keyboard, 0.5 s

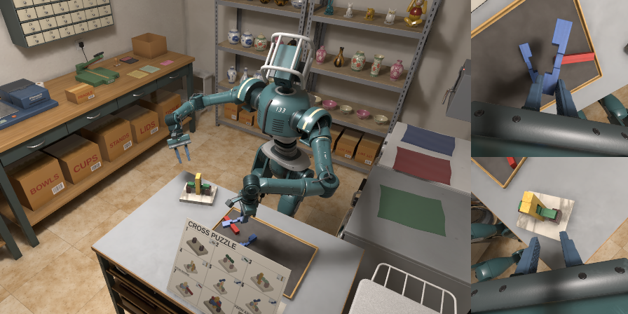R -226 1004 1339, 29 85 -43, -93 14 -35, 34. L 66 1031 979, -9 99 12, -24 -14 96, 21. Base. Camera 1177, 2 59 81, 100 -3 0

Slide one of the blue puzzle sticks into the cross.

R> a31 r6 w38 k9 q11 l3 L> a66 r12 w96 k4 q19 l2 x21
